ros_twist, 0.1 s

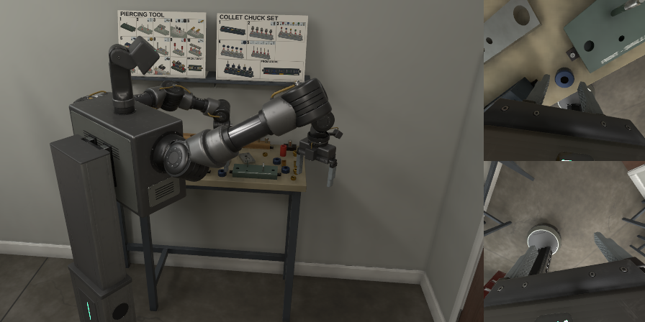R 452 -443 317, 0 0 -100, 0 -100 0, 110. L 644 180 46, 0 0 -100, -18 -98 0, 55. Base. Camera -645 -1126 1032, 65 60 -46, 68 -73 1

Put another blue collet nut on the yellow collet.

right_twist: {linear: {x: 0.000, y: 0.000, z: 0.000}, angular: {x: 0.00, y: 0.00, z: 0.00}}
right_gripper: {position: 0.110}
left_twist: {linear: {x: -0.002, y: -0.003, z: -0.067}, angular: {x: 0.00, y: 0.00, z: 0.00}}
left_gripper: {position: 0.055}
cmd_vel: {linear: {x: 0.000, y: 0.000}, angular: {z: 0.00}}
